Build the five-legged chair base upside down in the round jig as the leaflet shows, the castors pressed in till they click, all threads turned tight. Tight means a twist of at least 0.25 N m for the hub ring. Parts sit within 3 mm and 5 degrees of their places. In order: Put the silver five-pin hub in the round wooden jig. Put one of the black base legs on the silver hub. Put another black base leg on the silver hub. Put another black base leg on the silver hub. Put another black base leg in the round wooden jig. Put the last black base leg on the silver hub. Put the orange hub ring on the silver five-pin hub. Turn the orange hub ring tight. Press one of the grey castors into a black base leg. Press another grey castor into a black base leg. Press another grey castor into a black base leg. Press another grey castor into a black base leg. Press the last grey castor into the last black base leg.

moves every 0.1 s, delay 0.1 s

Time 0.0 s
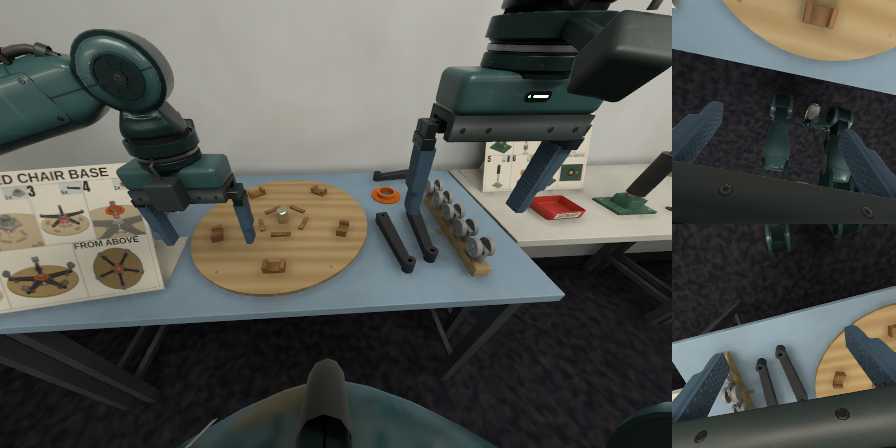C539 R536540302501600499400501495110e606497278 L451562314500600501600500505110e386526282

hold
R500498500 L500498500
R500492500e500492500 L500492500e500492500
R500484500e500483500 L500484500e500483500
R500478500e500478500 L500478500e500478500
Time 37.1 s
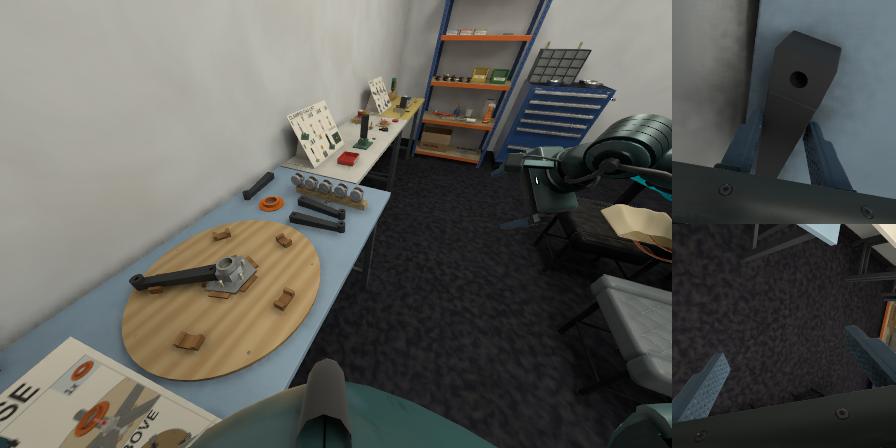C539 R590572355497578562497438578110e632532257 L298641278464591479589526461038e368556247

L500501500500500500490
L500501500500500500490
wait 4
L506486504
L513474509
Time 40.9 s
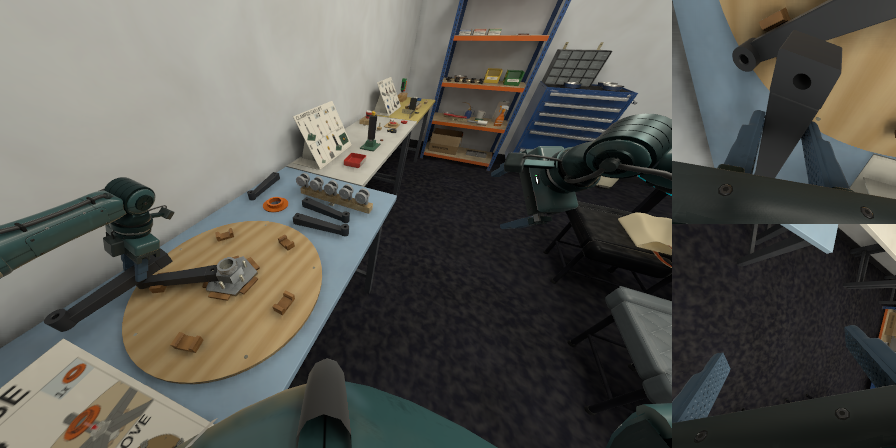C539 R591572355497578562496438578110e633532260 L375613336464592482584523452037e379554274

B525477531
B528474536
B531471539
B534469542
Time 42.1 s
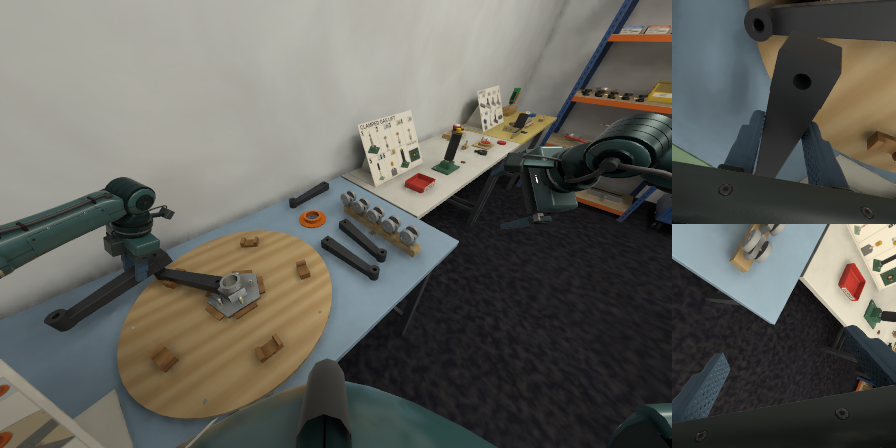C539 R591572355497579562496438578110e633532262 L375613336465592481584523451037e380554274

B539465549
B539465548
B537466546
B535467545
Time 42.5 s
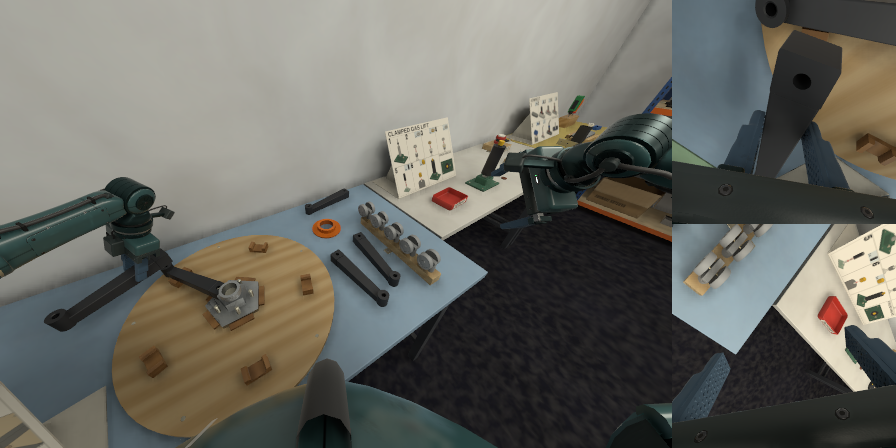C539 R590572355497579562496438578110e633532262 L375613336465592481584523451037e380554274

B533469542
B531471539
B529473536
B526476533
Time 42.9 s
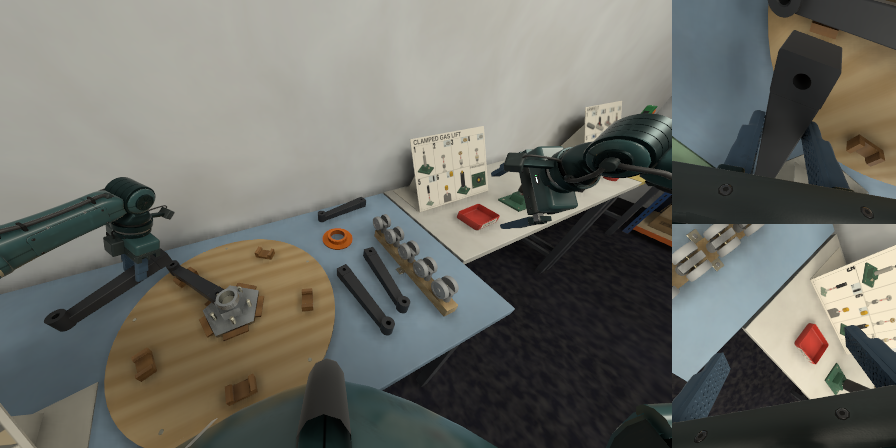C539 R590572355497579562497438579110e633532261 L375613336465592481584523451037e379554274

B523478529
B520481525
B516485520
B513488517
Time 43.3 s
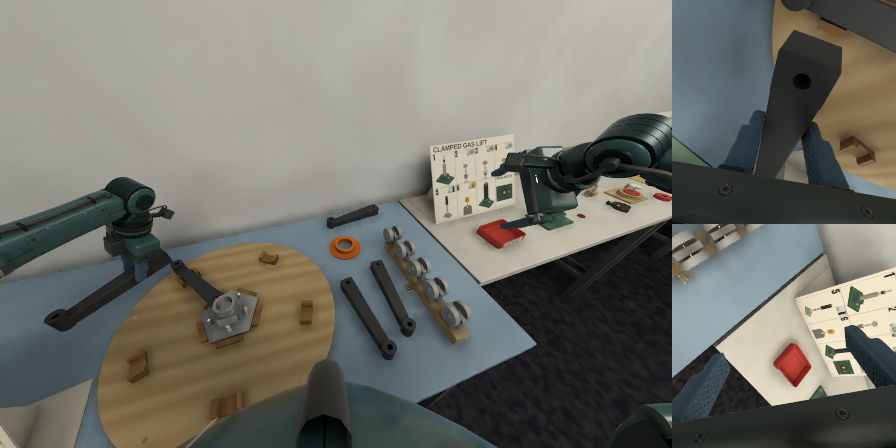C539 R590572355497579562497438579110e632532257 L375613336464592481584523451037e379554274

B509491512
B505494507
hold
L500499499
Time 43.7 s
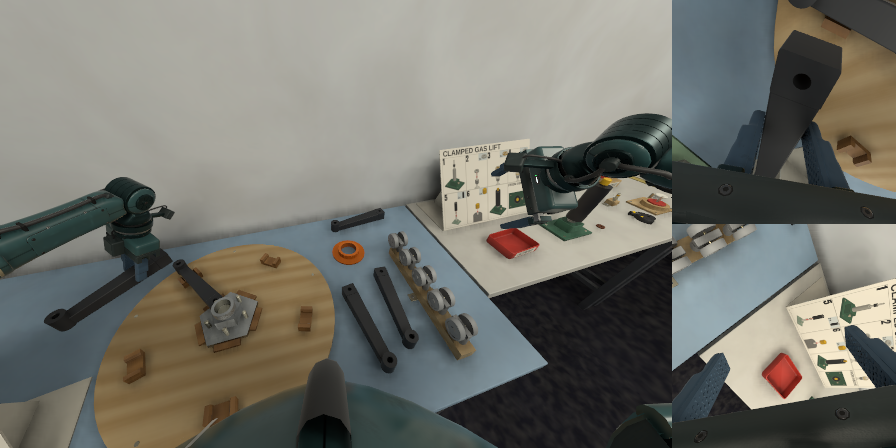C539 R590572355497579562497438579110e632532257 L375613336464592481584523451037e379554274

hold
hold
hold
L511502490499504499500
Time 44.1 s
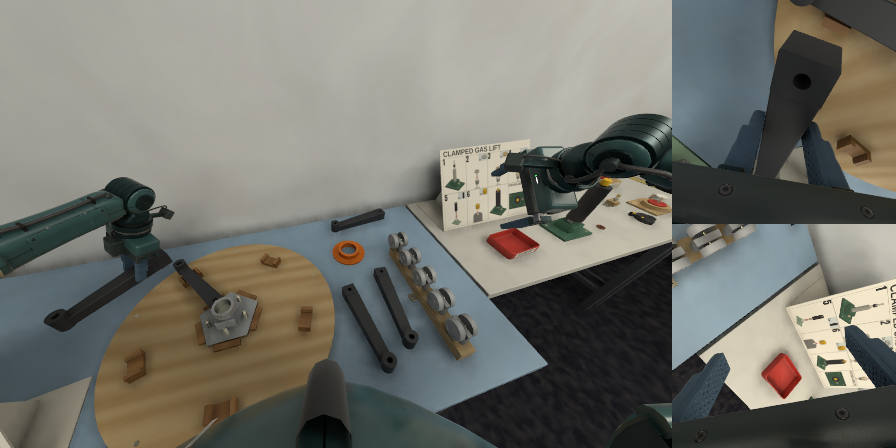C539 R590572355497579562496438578110e632532257 L375613336465592481584523451037e379554274

L522506480499509498500
L529508473498512498500
L534509469497513497500
L536509467497514497500
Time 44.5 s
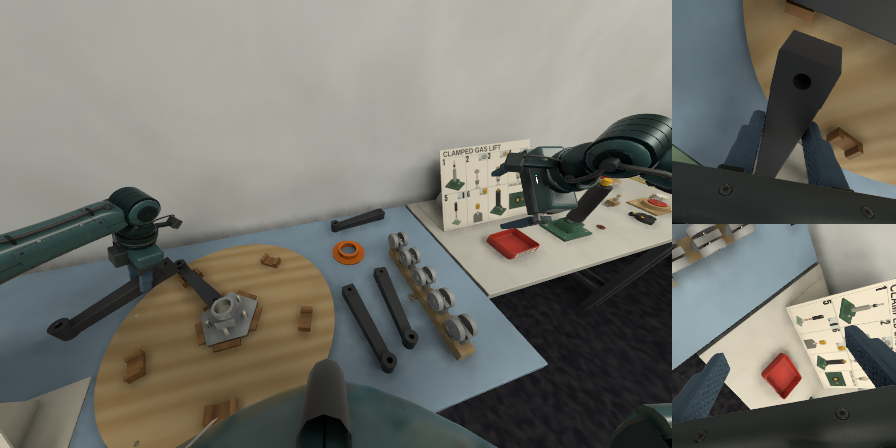C539 R591572355497578562496438578110e632532257 L385616327464592485577520440037e375555267

L536509467497514497500
L535510468497513497500
L533511469496513497500
L525513476497510498500
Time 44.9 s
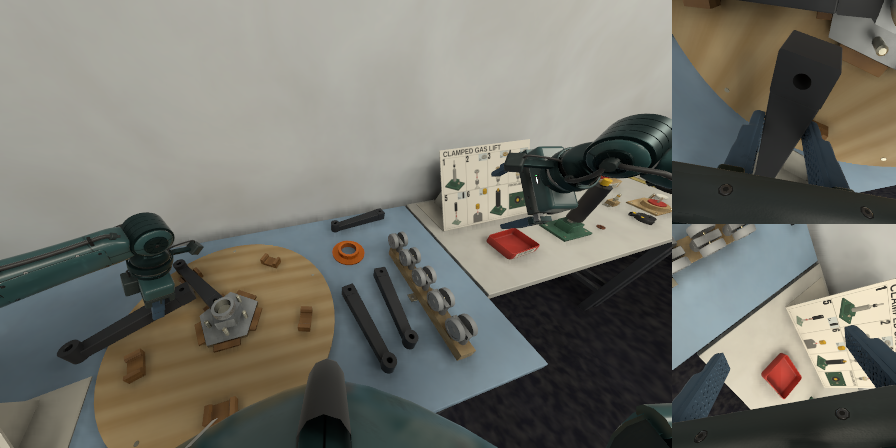C539 R591572355497579562497438578110e632532257 L401620313466593489564514424037e373556262

L517515484498507499500
L509512492
L503508497
hold
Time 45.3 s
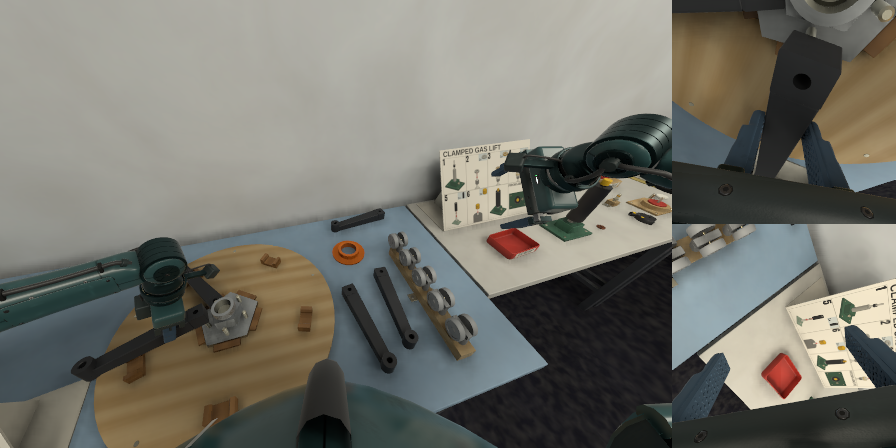C539 R591572355497579562496438578110e632532257 L407626307466593489557511419037e374558262

L500501500
hold
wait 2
L501500501500500501500
L502502502502499503500
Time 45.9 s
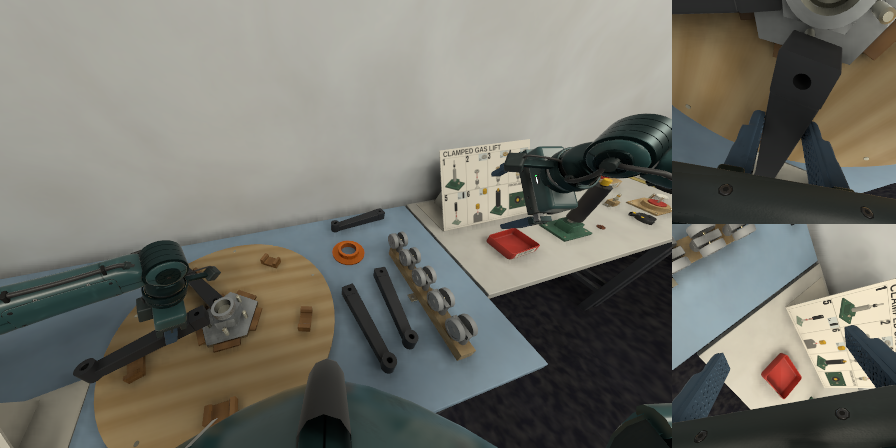C539 R590572355497579562496438578110e632532257 L407626307466593489557511419037e374559263

L502504502503498504500
L501504501503498504500
L501504501501499503500
L501505501
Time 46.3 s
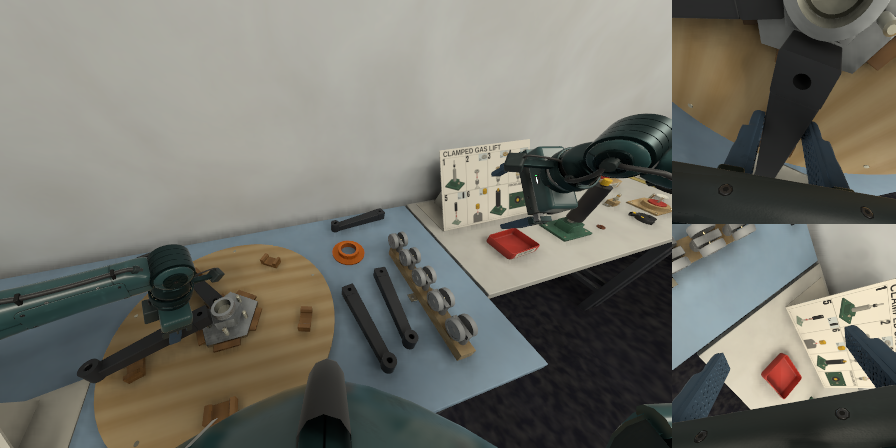C539 R590572355497579562496438578110e632532257 L408628308462592492558517421037e375560264

L500505500
L500505500
L500505500
L500505499e501499502
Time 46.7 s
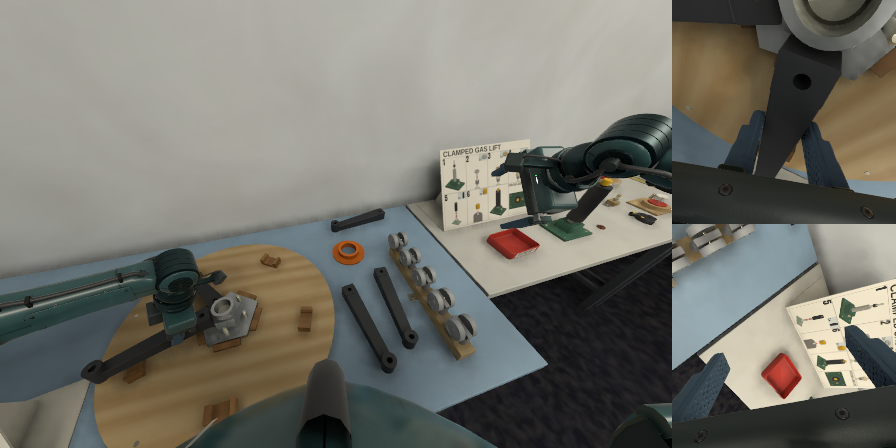C539 R591572355497578562496438578110e632532257 L408631308461592492558518421037e376562265

L500505499e500497502
L500505500e501500502
L500505500
L500505500
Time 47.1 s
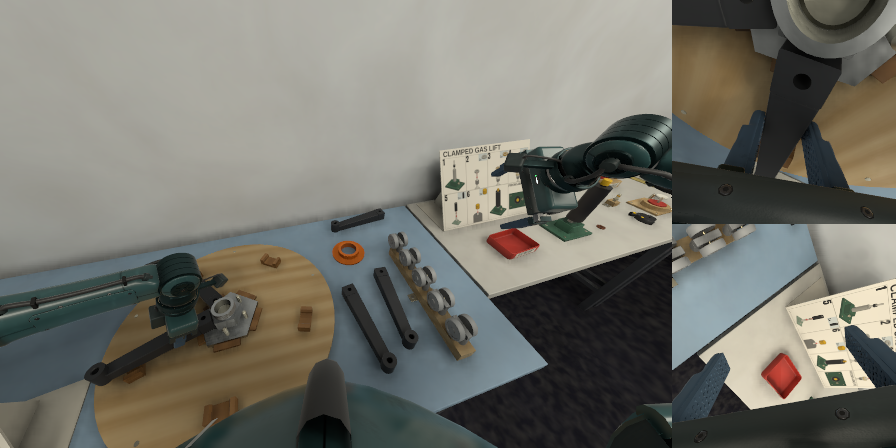C539 R590572355497579562496438578110e632532257 L408633308461592492558517421036e376561265

L501505500
L501505500
L500504500
L500502500
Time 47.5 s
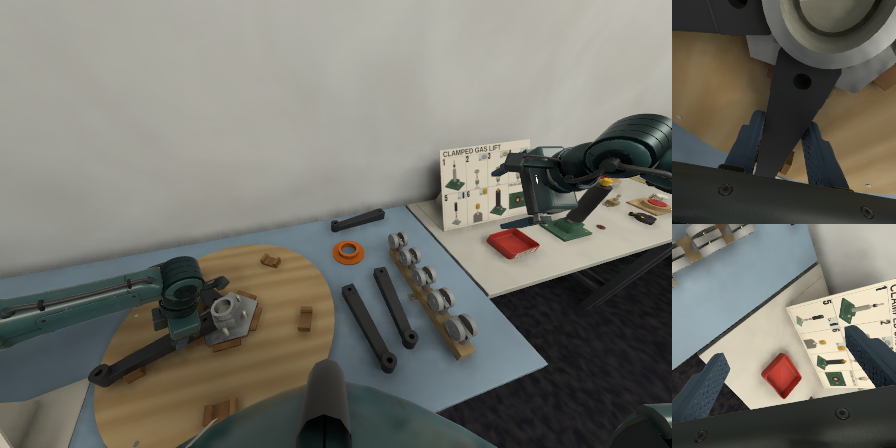C539 R591572355497579562496438578110e632532257 L408635308461592492558518421036e376562266

hold
L500501500500500500500
hold
L500500500
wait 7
L500500500500500500512
hold
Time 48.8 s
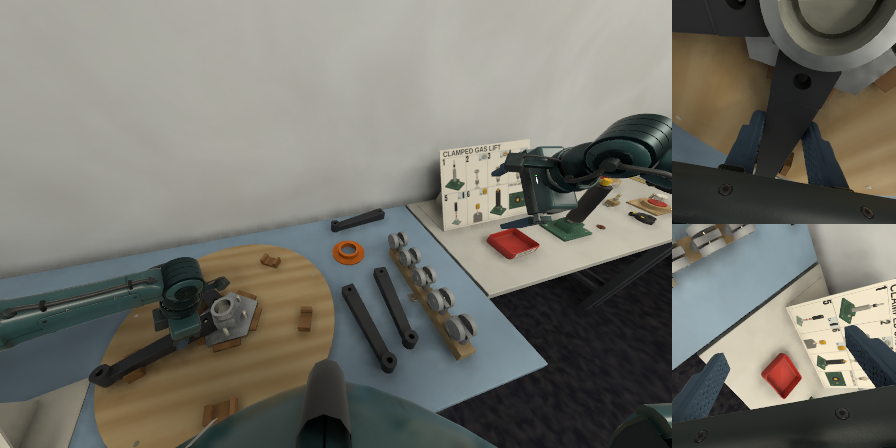C539 R590572355497578562496438578110e632532257 L408636308461592492558518421036e376562266

hold
hold
hold
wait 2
Le500491505
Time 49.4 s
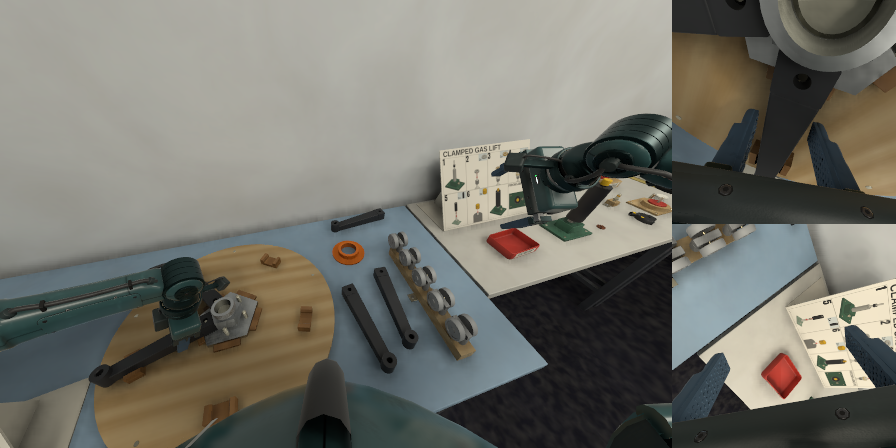C539 R590572355497578562496438578110e632532257 L408636308461592492558518421048e376562266

Le499483508
Le500482509
Le501483509
Le502484509
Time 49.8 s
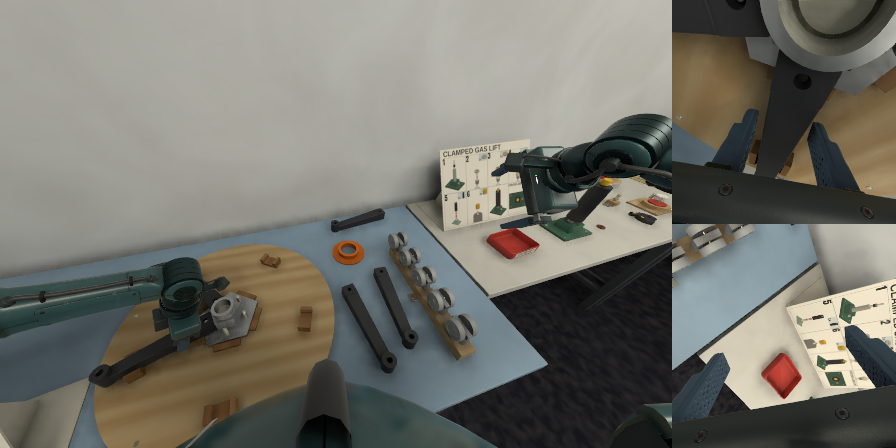C539 R590572355497578562496438578110e632532257 L408636308461592492558518421048e376555270

Le502483509
Le503484509
L500499500e502488506
L499499500e501493503
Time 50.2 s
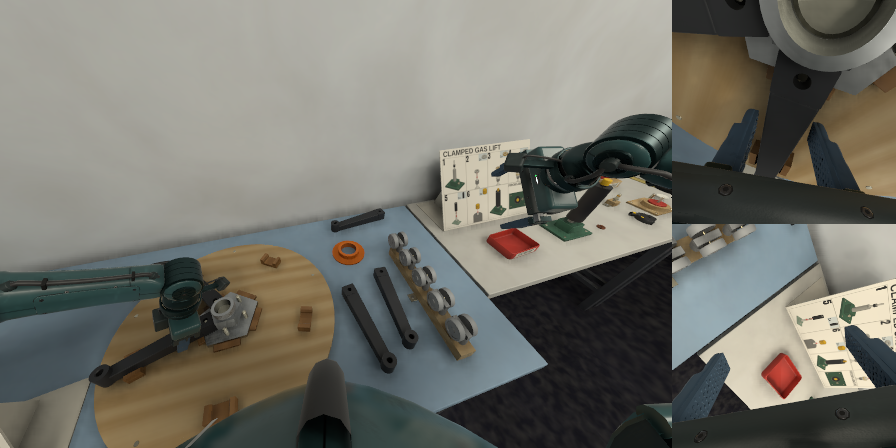C539 R590572355497578562496438578110e632532257 L408636308461592492558518421048e378549273

hold
hold
hold
L509488498500497499500
L520477495500494498500
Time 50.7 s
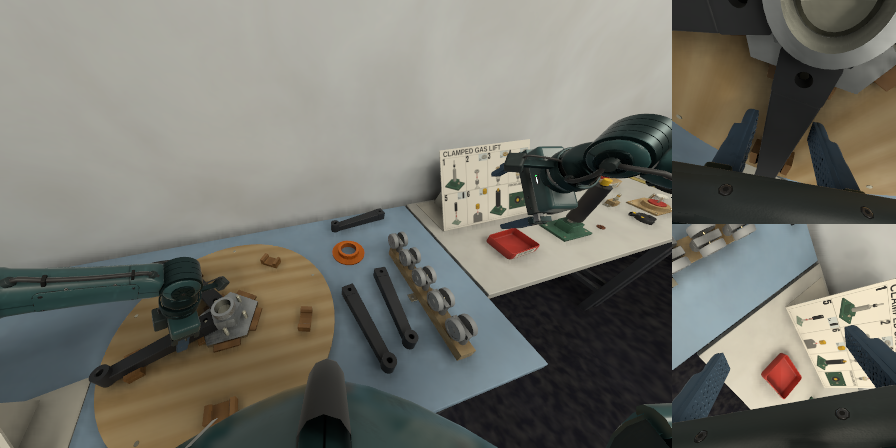C539 R590572355497579562496438578110e632532257 L408635308461592491559517421048e378548273

L535480492501489497500
L548489490502484496500
L554495490502482495500
L556497492502482495500e523506527
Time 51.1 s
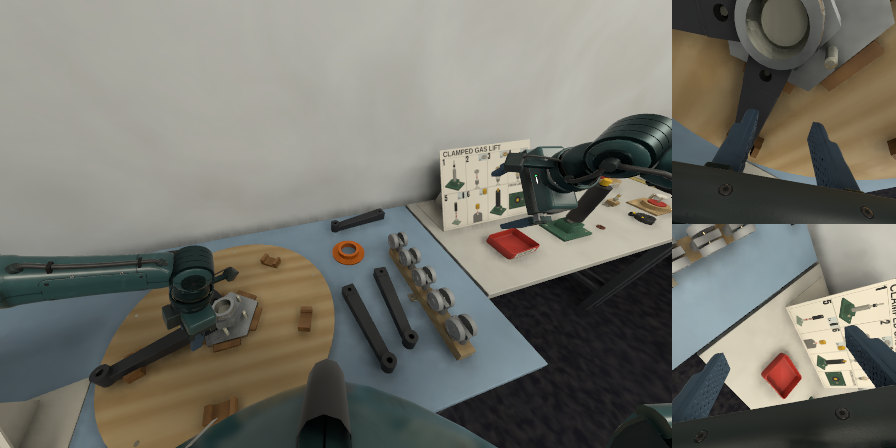C539 R591572355497578562496438578110e632532257 L422628305467594488571516431048e381548278

L556499495502482495500e525506527
L555500498503481495500e527509525
L553501502503481495500e527511522
L553501505504482495500e529511521
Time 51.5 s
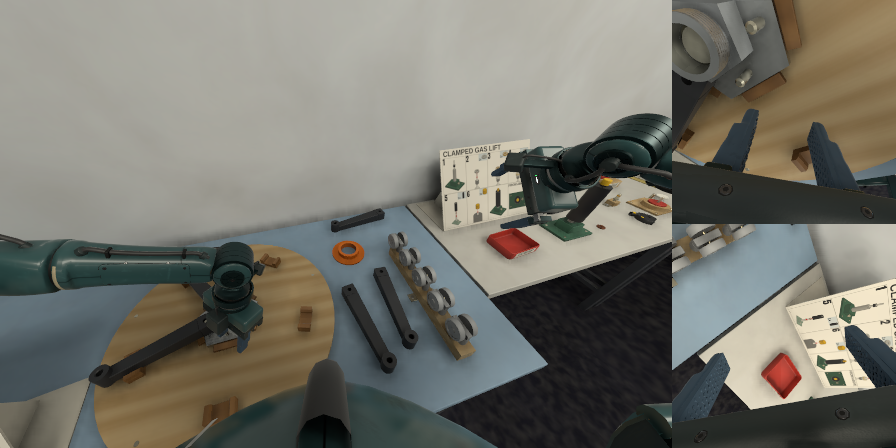C539 R590572355497579562496438578110e632532257 L449627303479596483590512457048e395552292

L552501507504482495500e531509520
L552502510504482496500
L551503514505482496500
L550504516505482497500
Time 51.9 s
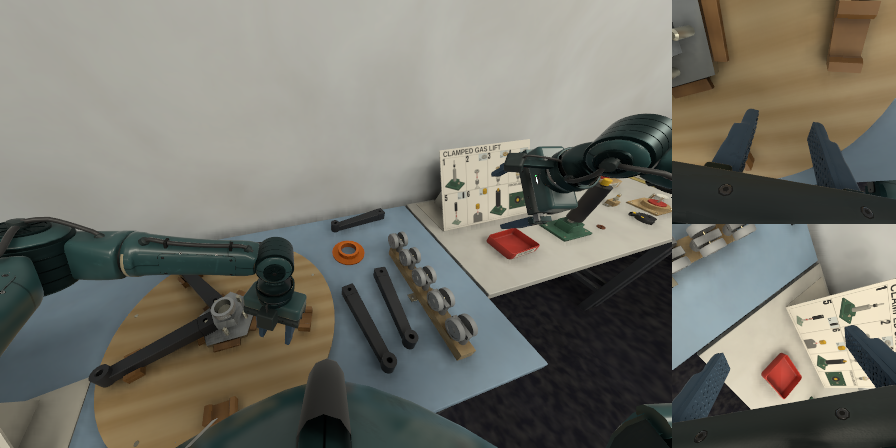C539 R590572355497579562496438578110e632532257 L470628306488598484598509481048e405556299

L549504519506481497500
L548505521506481497500
L548505524506482497500e541506510
L546506526506483498500e542504508
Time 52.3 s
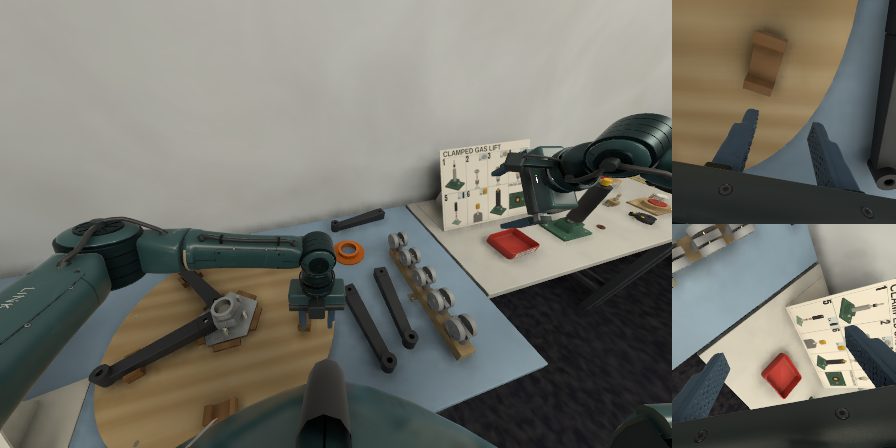C539 R590572355497579562496438578110e632532257 L491629314496599490599505510048e422560304

L543506527506483499500e542505505
L538505525505485499500e538505502
L529504521505488499500e529503500
L518503514504492499500
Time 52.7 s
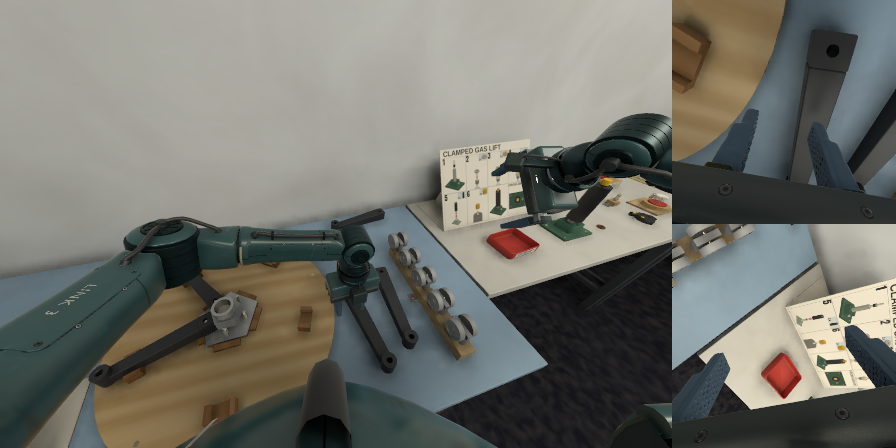C539 R590572355497579562497438578110e632532257 L512632327500600497593501536048e443563307

L508502507
hold
L499500501500500500500
L499500500
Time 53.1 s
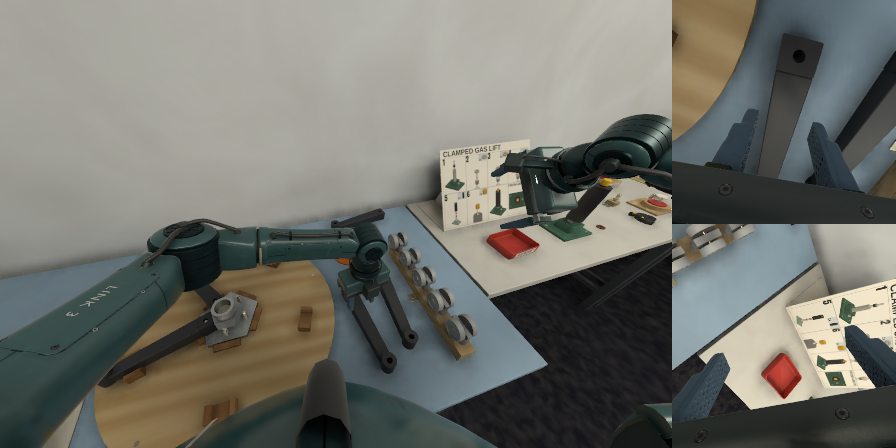C539 R590572355497579562496438578110e632532257 L515633329500600500591500541048e445563307

L500501500
L500508500
L500516500
L499519501
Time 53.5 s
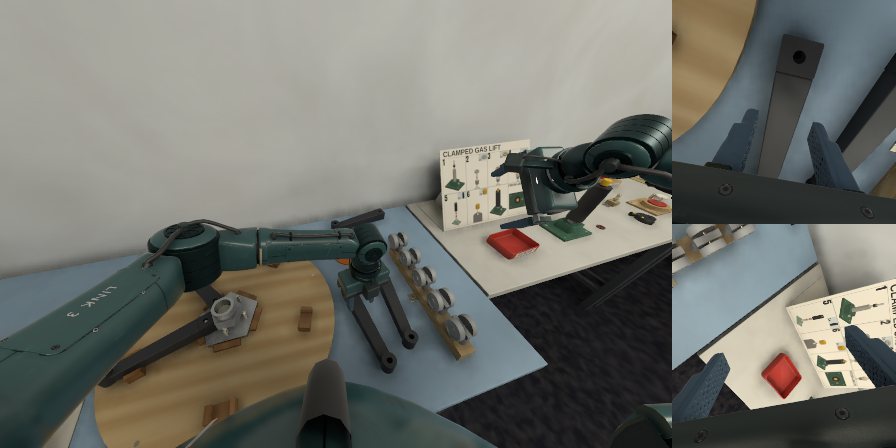C539 R590572355497579562496438578110e632532257 L515634329500600500591500541048e445564307

L499518501
L500516500501500500500
L500512500
L500507499
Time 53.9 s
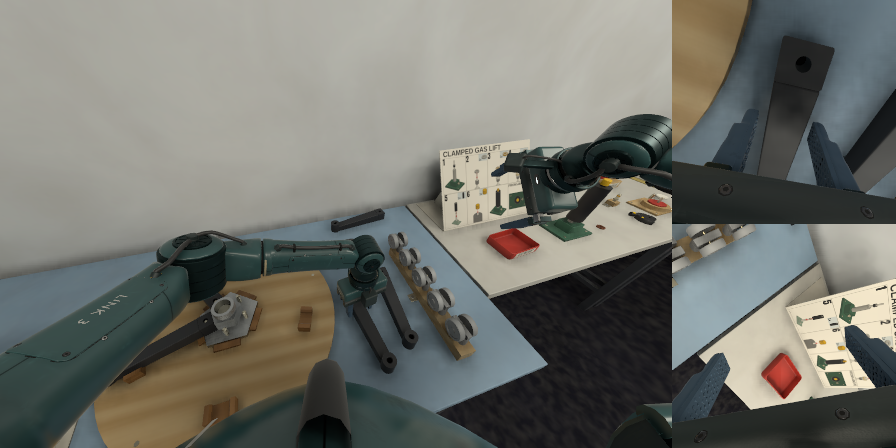C539 R591572355497579562497438578110e632532257 L515643330500600500591500541048e447569305

hold
hold
L500500501500500500460
L500500501500500500460
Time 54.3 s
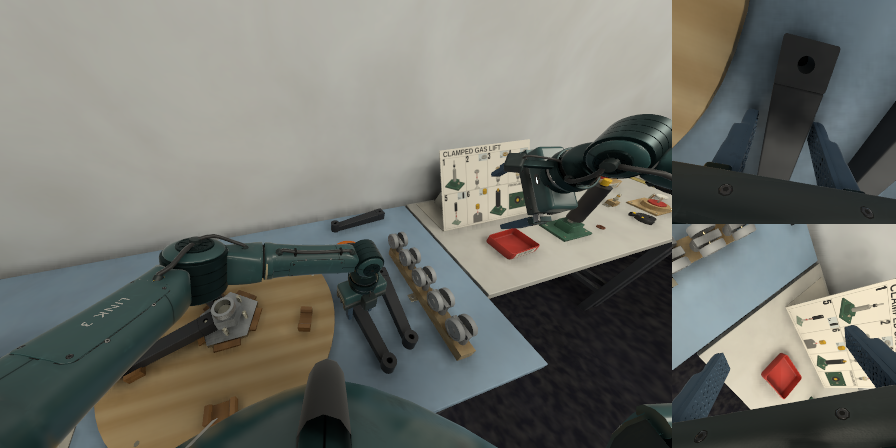C539 R590572355497578562497438578110e632532257 L515644329500600500591500541048e447569305

L500500500500500500460
L500500500500500500463
L500500500
hold
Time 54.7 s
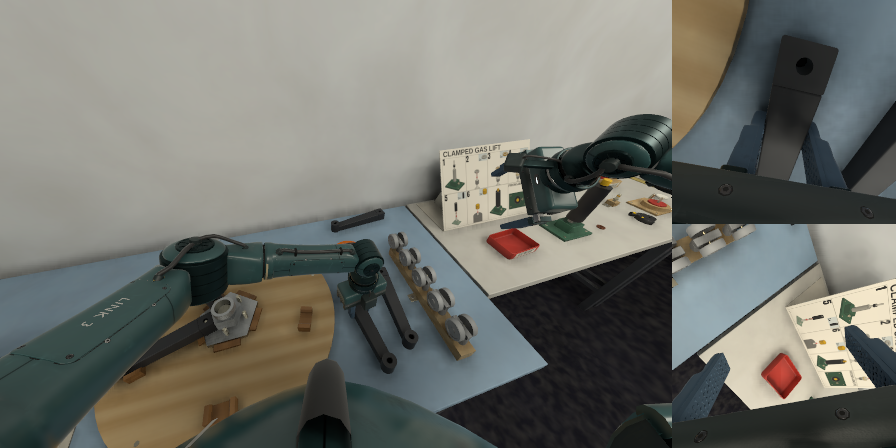C539 R590572355497579562496438578110e632532257 L515644330500600500591500541034e447569305

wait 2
L497484498
L491469496e484481507
L478464492500501500500
L465469486499502500500
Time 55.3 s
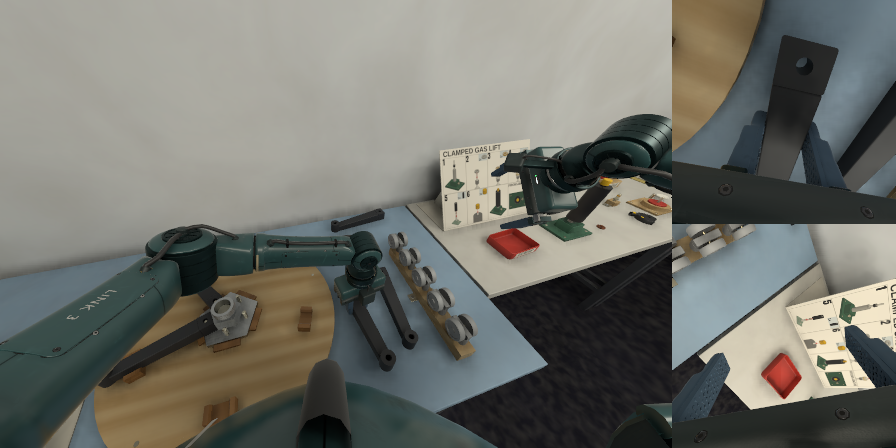C539 R590572355497578562497438578110e632532257 L510634328500600501591500541034e440563307

L456478483499502500500
L453485481499502500500
L451490480499502501500e450490489
L451492480499502501500e451491485
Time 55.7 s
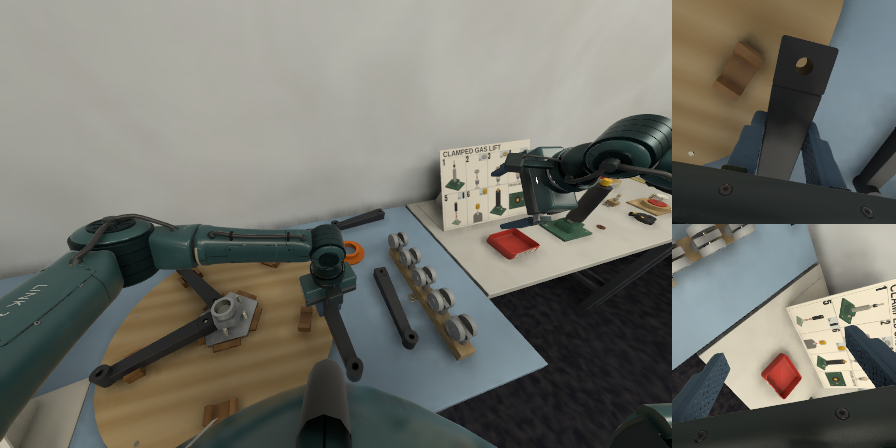C539 R590572355497578562496438578110e632532257 L490626319500600501593499538034e418558304

L450493480499503500500e453491481
L450493480499503500500e453489477
L450493480499502500500
L450494479499502501500
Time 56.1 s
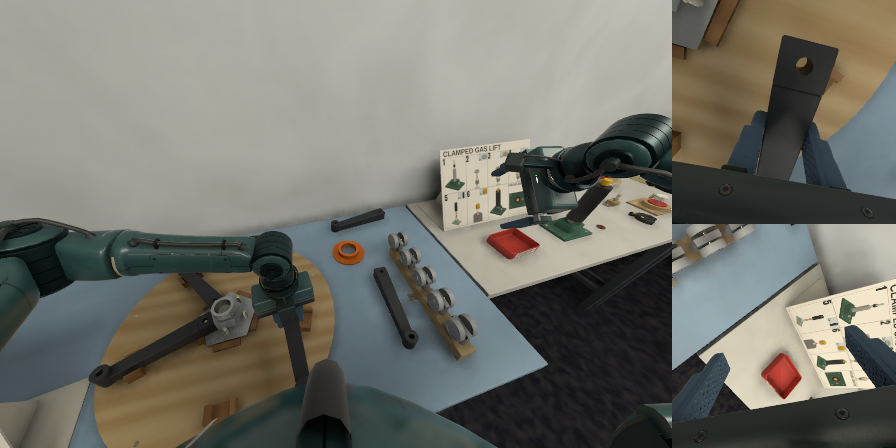C539 R590572355497578562496438578110e632532257 L469623311500600501594499534034e397554294

L450494479499502501500
L451494480499502500500
L450496480499502500500
L453502481500502500500
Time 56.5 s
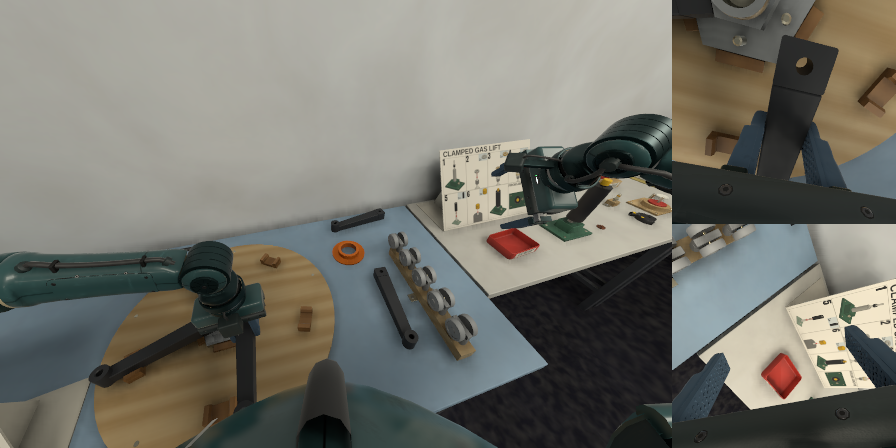C539 R591572355497578562496438578110e632532257 L447621301500600500595500531034e379551275

L468514486500502500500
L482523492
L494520498e499503498
L499512500
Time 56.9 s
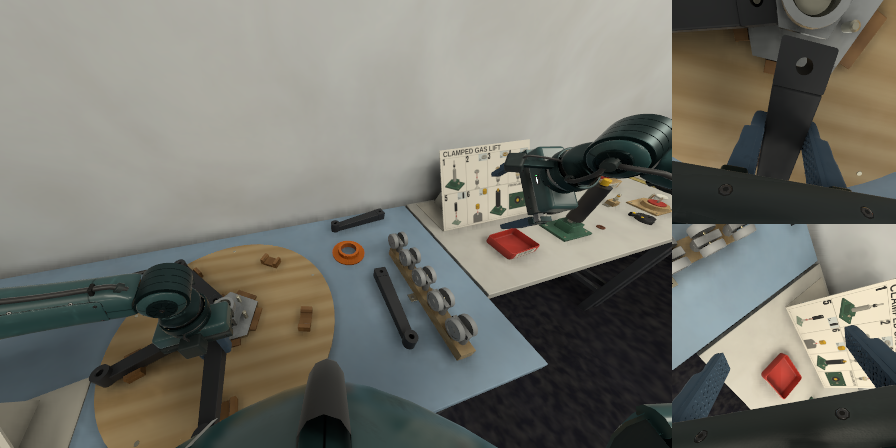C539 R591572355497579562497438578110e632532257 L438628297500600500596500529034e374551265

L500504500
hold
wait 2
L500500501
L500502503
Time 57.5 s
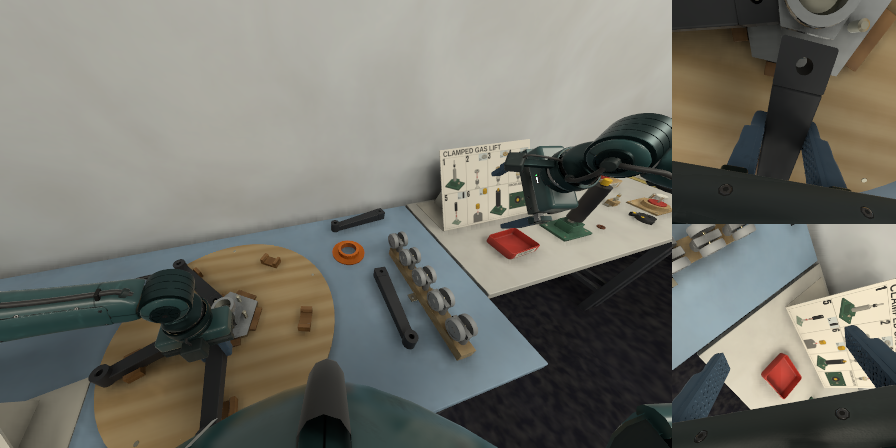C539 R590571355497578562496438578110e632532257 L438629297500600500596500529034e374551266

L500504504500501500500
L500504503
L500505501
L500505500
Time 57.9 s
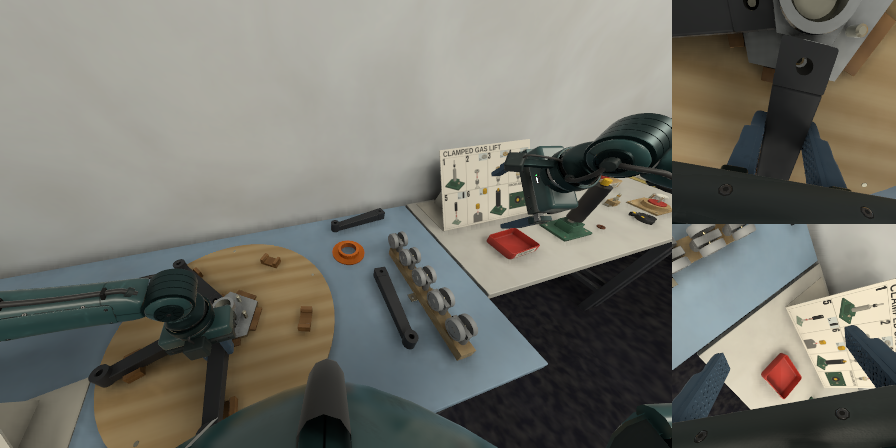C539 R590572355497579562496438578110e632532257 L438631299500600501596500528034e374552267

L500505499
L500505499
L500505500
L500505500
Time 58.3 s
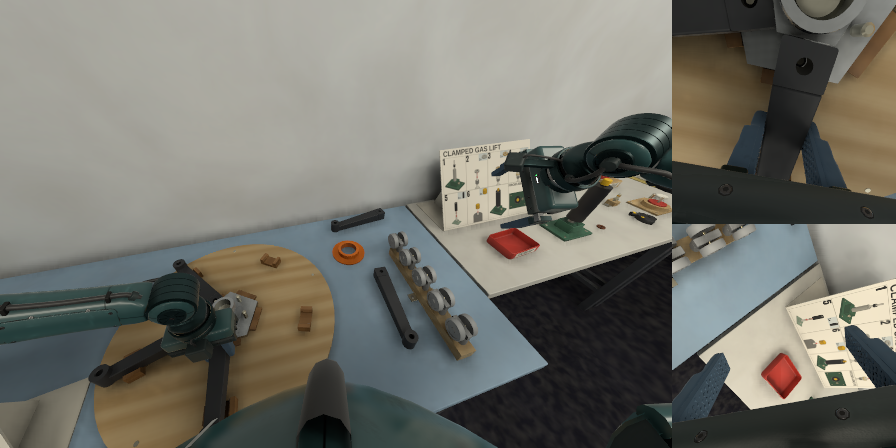C539 R590572355497579562496438578110e632532257 L438634299500600501596500528034e375553267

L500505500
L500505500
L500505500
L500505500
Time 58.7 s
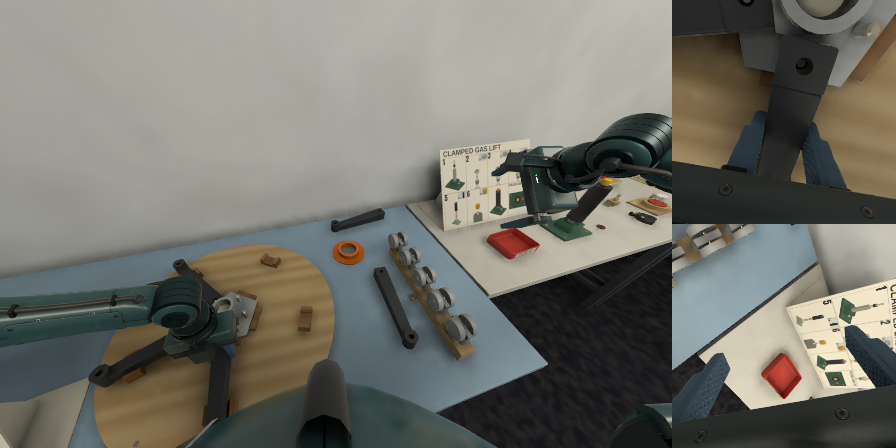C539 R590572355497579562496438578110e632532257 L438636299500600500596500528034e375554268

L500505500
L500504500
L500502499
hold
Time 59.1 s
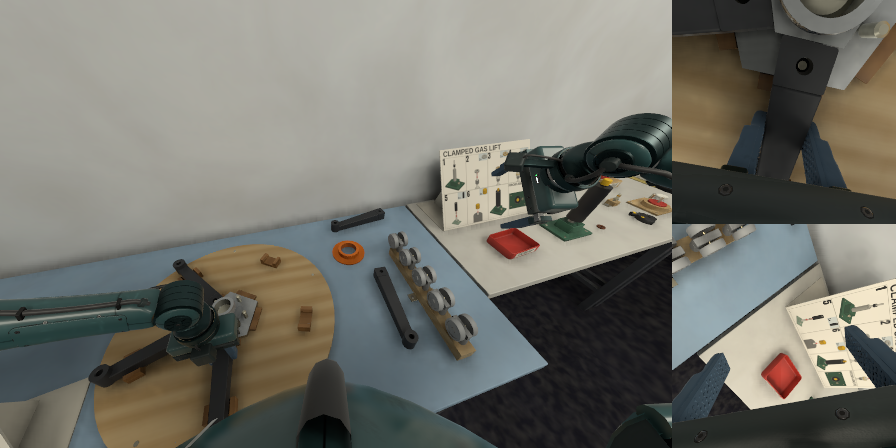C539 R590572355497578562496438578110e632532257 L438638299500600501596500528034e375555268

L500501500
hold
L500501500500500500515
hold
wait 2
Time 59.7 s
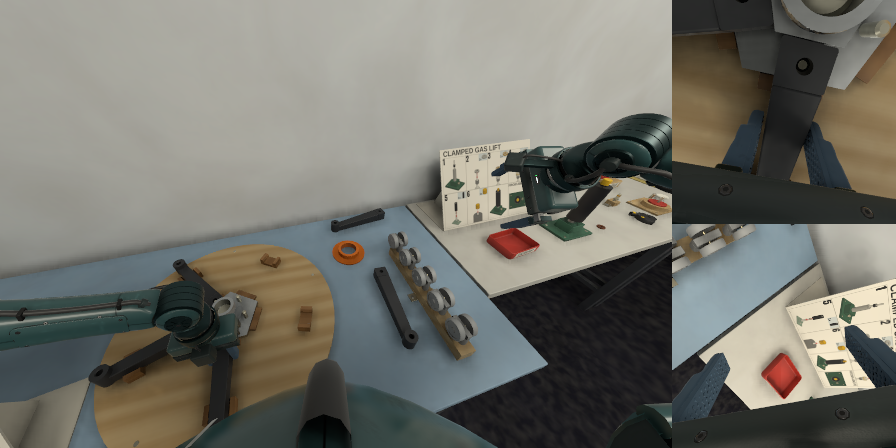C539 R590572355497579562496438578110e632532257 L438638299500600501596500528048e375555268

hold
hold
R494507498498505500460 L499484501
R487515496495511500460 L498467503501500500500
R482520494493515500460 L494457508503500500500
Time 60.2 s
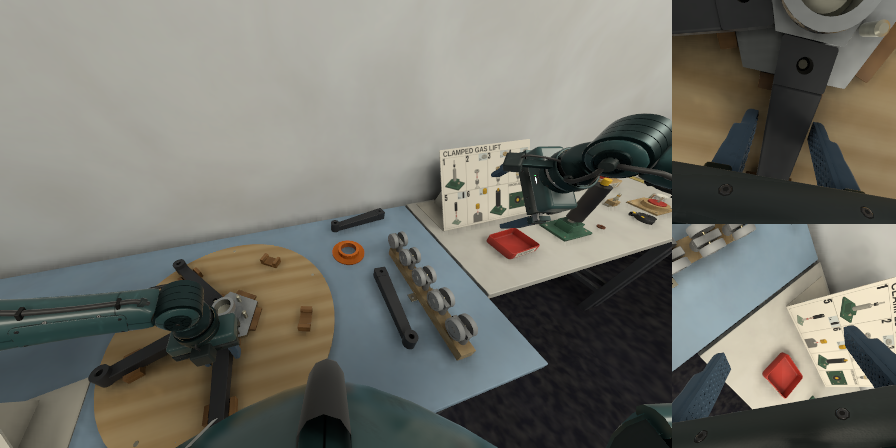C539 R589574355500580560501440580099e630530261 L437634299500600501596500528049e374553266

R480522493492517501460 L490453514505500500500
R480523493492517502464 L485453520508500500500e492479484
R479524493492517502500 L482456525510501501500
R479524493492517502500 L479460529511501501500
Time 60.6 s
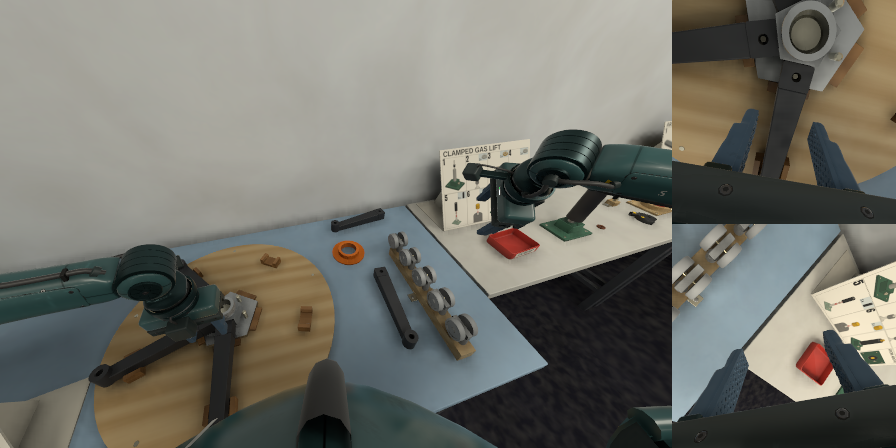C539 R580584352512586549522450584063e624526273 L432614306500599511596497528049e370545259

R479523493492517503500 L476464533512500501500
R479522493493517504500 L474465535513500500500
R478523492493517504500e479496526 L473466536513500500500
R478523493493517505500 L473467536513500501500
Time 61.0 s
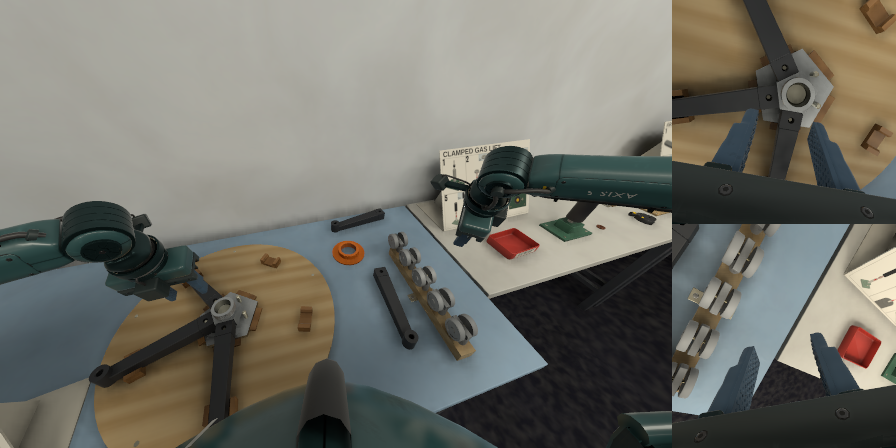C539 R571594348519592534546461580050e616524285 L421598320499596529596493527049e368541252

R477522493493517505500 L473467536514500501500
R477522493494517506500 L474467536514500501500
R477523493494517506500 L474466536514500500500
R477523493495517506500 L476469533513499500500
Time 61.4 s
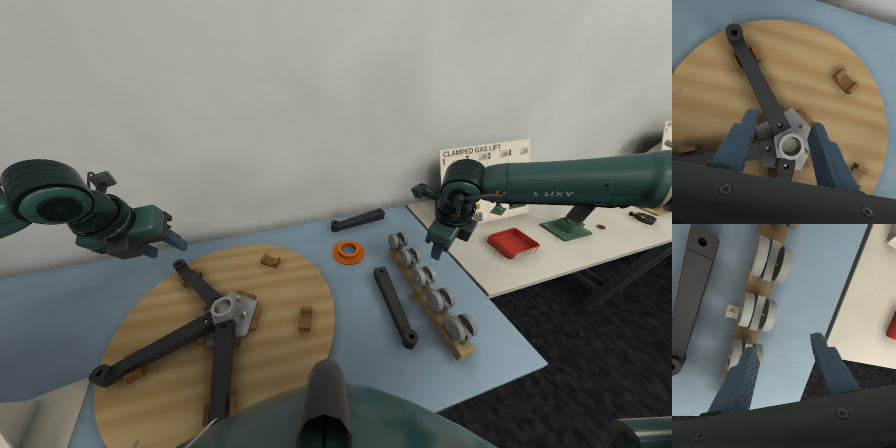C539 R561604345519596519568473568050e608527294 L410583335498588547596489525049e367540249

R476523493495517506500 L478472529512499500500
R477523493496517507500 L484479522509500500500
R476523494496517508500 L489486514506500500500
R476524494496516508500 L495493507
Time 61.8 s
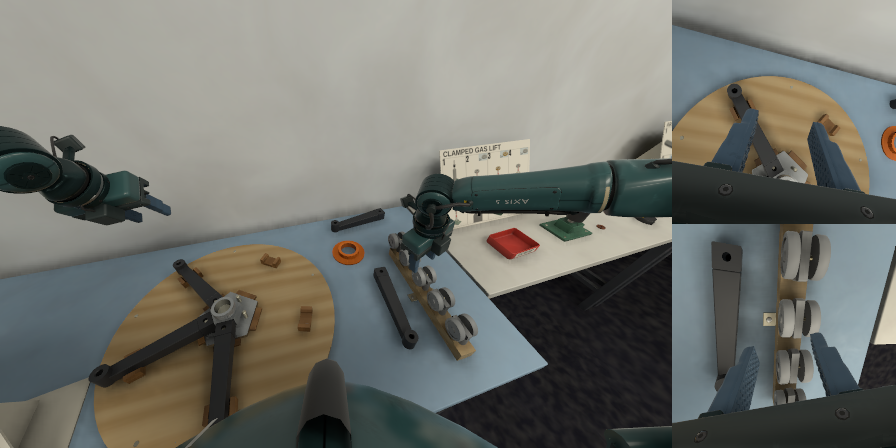C539 R552613342514599509584483552050e603531299 L402573346498581559596485523049e367540248

R476525494497516508500 L498497502
R478529495498516507500
R481531496498514506500e489518508
R487528497499509505500e493513505
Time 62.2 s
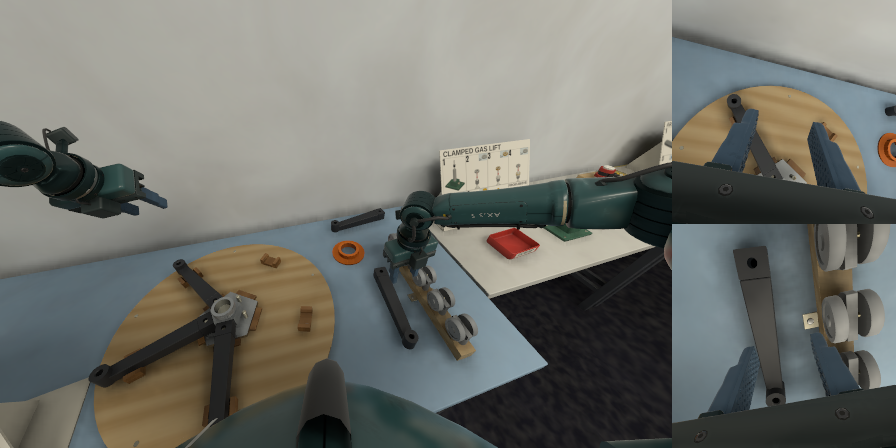C539 R542624339505600501595495530050e598538303 L400571348498579561596485523049e367539249

R494520498500504503500
R498511499
hold
hold
